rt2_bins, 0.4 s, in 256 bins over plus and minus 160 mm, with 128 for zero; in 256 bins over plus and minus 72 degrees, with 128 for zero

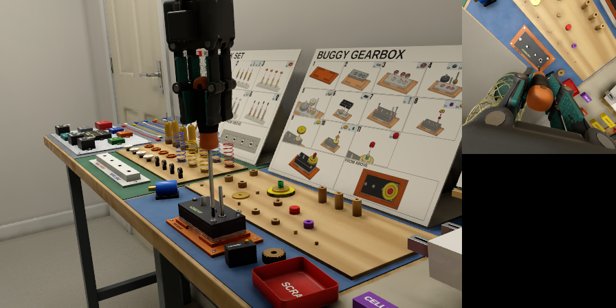R 676 -108 201, 0 1 -100, 16 -99 0, 30. Camera 213 -556 291, 73 64 -24, 65 -76 -6

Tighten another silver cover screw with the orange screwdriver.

0 128 129 124 128 128 168 207
